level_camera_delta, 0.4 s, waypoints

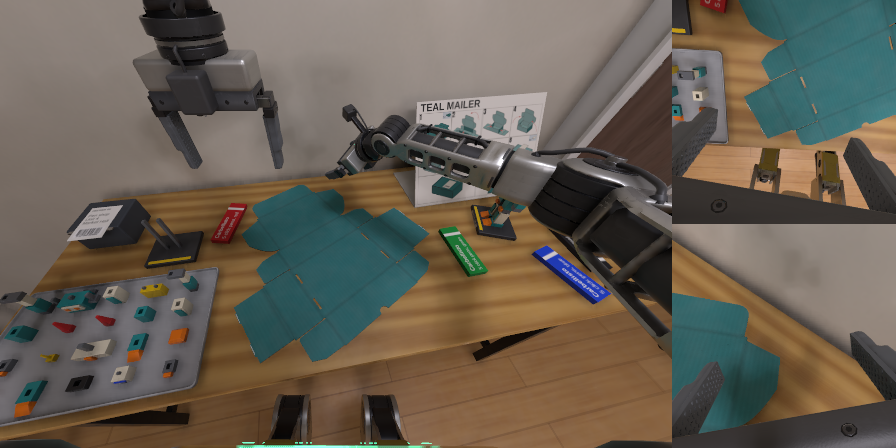R 18 343 549, -43 64 64, 58 -35 74, 110. L -143 175 284, 0 100 0, 100 0 0, 110. Base. Head 0 48. Camera 1261, 0 74 67, 100 0 0

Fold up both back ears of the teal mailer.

R565560474452527496500 L500500500 B500500500
